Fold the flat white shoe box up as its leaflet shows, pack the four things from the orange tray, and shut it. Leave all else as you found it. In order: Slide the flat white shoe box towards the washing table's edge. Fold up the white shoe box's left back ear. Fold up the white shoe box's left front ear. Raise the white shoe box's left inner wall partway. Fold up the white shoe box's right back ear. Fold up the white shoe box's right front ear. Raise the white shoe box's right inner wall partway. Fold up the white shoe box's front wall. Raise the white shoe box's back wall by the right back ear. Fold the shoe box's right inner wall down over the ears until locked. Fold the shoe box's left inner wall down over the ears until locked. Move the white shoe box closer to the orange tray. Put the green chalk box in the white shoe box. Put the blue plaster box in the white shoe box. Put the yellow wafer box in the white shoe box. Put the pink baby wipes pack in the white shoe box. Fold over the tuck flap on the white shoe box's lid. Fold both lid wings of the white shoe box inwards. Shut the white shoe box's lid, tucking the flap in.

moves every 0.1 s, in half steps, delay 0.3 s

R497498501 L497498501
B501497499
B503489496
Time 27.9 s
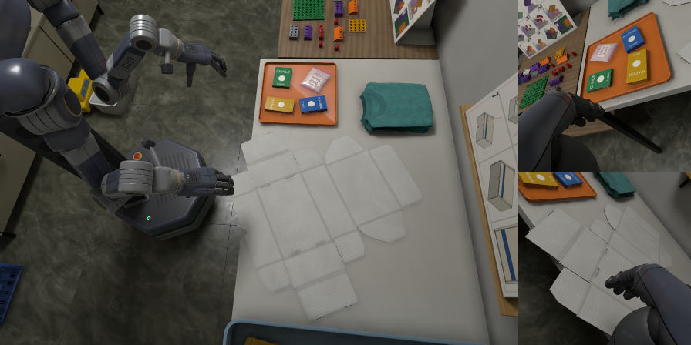C567 R445695319500600500595500531096t515488623i521606624m504606625r487607622l472604602e371700320 L438690412500600500405500469096t515512623i521394624m504394625r487393622l472396602e358692411

B505478493
B507468490
B509458487
L500500496 B511451484
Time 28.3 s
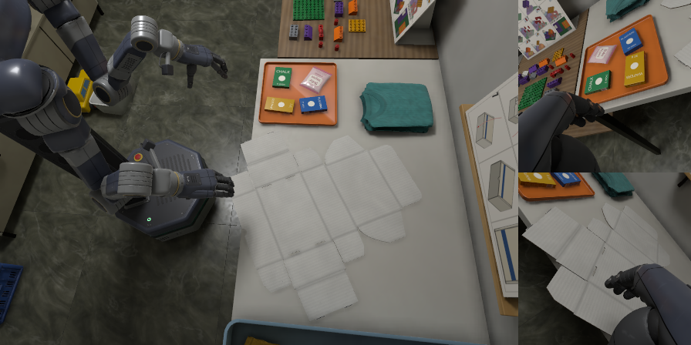C567 R446694315500600499596500529096t515488623i521606624m504606625r487607622l472604602e373700315 L441690408500600499405500470096t515512623i521394624m504394625r487393622l472396602e361692406

B512445482
B513442481
B513441481
B513442481
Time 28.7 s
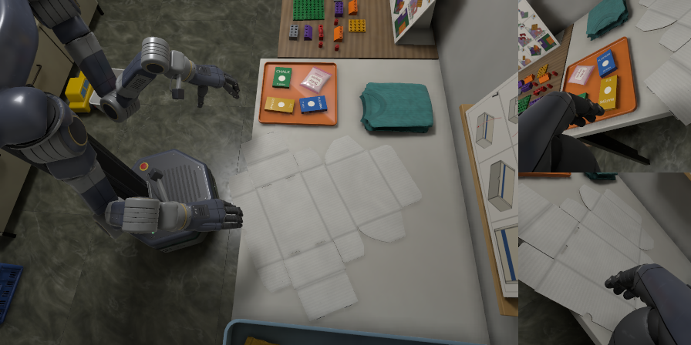C567 R453695290500600500597500525096t515488623i521606624m504606625r487607622l472604602e380700295 L452690383500600500403500475096t515512623i521394624m504394625r487393622l472396602e372692387

B512444481
B511449483
B510456486
B508464488
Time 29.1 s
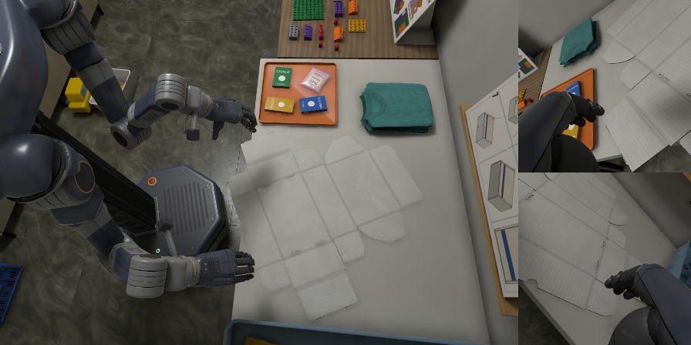C567 R460695260500600500598500519096t515488623i521606624m504606625r487607622l472604602e387700270 L465690353500600500402500480096t515512623i521394624m504394625r487393622l472396602e384692362

B506473491
B504484495
hold
hold
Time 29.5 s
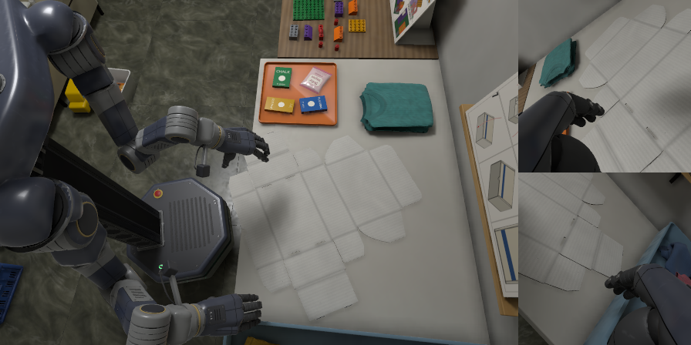C567 R464695241500600500599500516096t515488623i521606624m504606625r487607622l472604602e391700253 L472690334500600500401500484096t515512623i521394624m504394625r487393622l472396602e392692345

B500500500
L500498500
L506494492499500497500
L513488493498500495500e512498504
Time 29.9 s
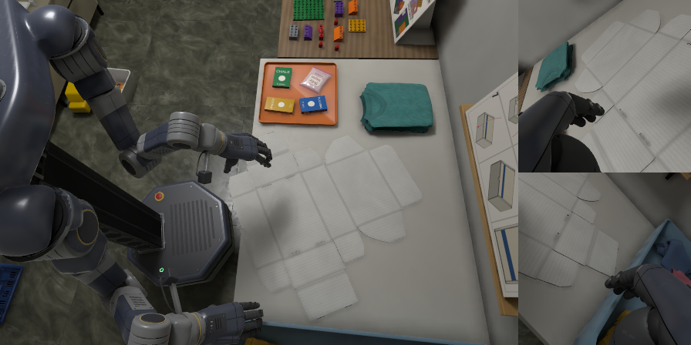C567 R464694241500600500599500515096t515488623i521606624m504606625r487607622l472604602e391700252 L472690333500600500401500484096t515512623i521394624m504394625r487393622l472396602e392692344

L518482496497502492500e519500507
L525476495496502489500e524500510
L534470490494502486500e530498511
L539466488493504483500e535496515
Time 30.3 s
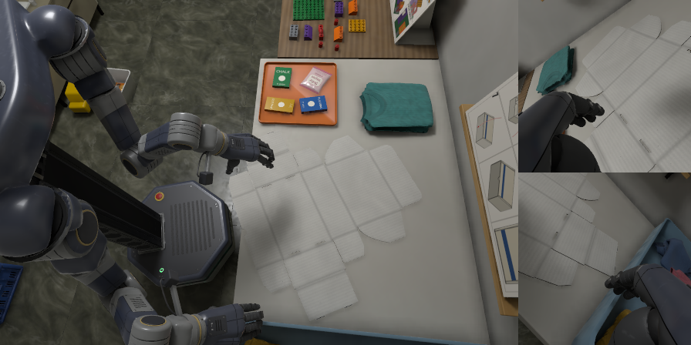C567 R464695239500600500599500515096t515488623i521606624m504606625r487607622l472604602e391700252 L475688331503600499401503485096t515512623i521394624m504394625r487393622l472396602e395692344

L544462488494504481500e541496521
L547460490494504481500e545496527
L550458494495506479500e548494533
L549460496496506480500e549494540
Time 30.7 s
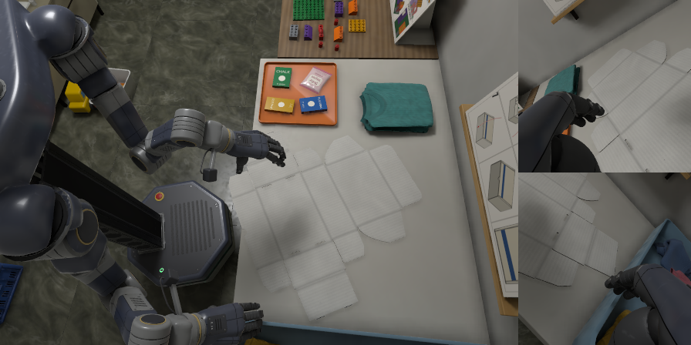C567 R464695239500600500599500515096t515488623i521606624m504606625r487607622l472604602e391700251 L485681328515599495402514487096t515512623i521394624m504394625r487393622l472396602e403691347

L550464498498504481500e549494545
L550470503498504481500e547494553
L548478506499506484500e545494561
L546488512500506487500e541492565
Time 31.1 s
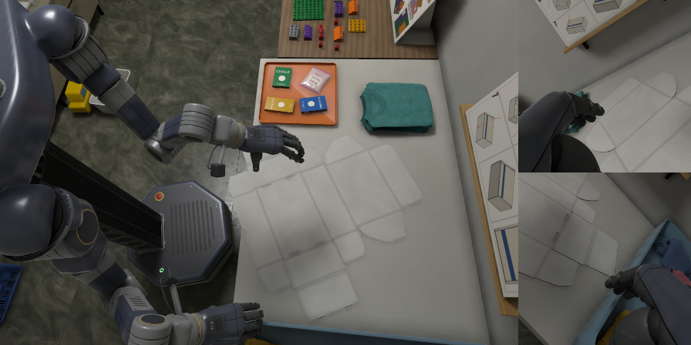C567 R464695240500600500599500515096t515488623i521606624m504606625r487607622l472604602e391700252 L497672327529595492404528490096t515512623i521394624m504394625r487393622l472396602e414690356

L542500519504504488500e536492570
L539514524504504491500e529490575
L537526532504504496500e524490577
L531536540504502500500e518488576
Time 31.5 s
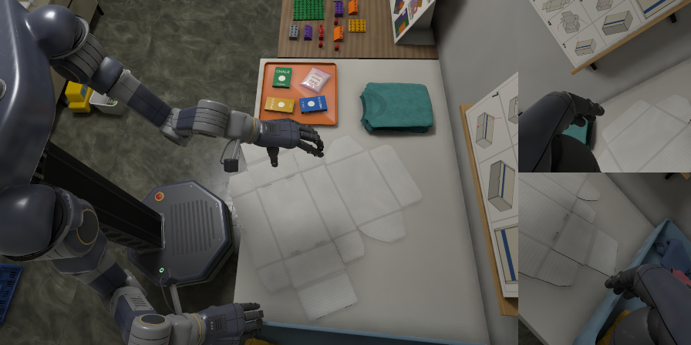C567 R464695240500600500599500515096t515488623i521606624m504606625r487607622l472604602e391700251 L509670330539592493408538495096t515512623i521394624m504394625r487393622l472396602e423688370

L526546547505500503500e511488575
L523552552504498504500e506488572
L519556556504498506500e501488570
L513558558504496509500e496488565
